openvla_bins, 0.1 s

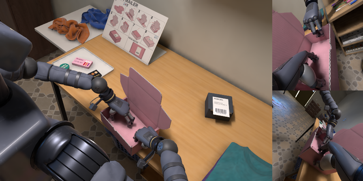R 24 231 1055, -6 47 88, -60 -72 34, 8, tips 15 37 125, 25 60 125, 4 61 124, -10 42 56, -22 42 51. L -75 148 1166, -4 68 73, -94 -27 20, 69, tips 15 -7 125, 24 -93 125, 6 -91 125, -10 -40 65, -21 -40 59. Base. Camera 1752, 4 -68 -73

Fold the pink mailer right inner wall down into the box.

128 128 128 128 128 128 0 129 127 129 128 128 128 128 128 128 128 129 128 128 128 128 128 128 128 128 128 128 205 128 128 128 128 128 128 128 128 128 128 128 128 128 128 128 128 128 128
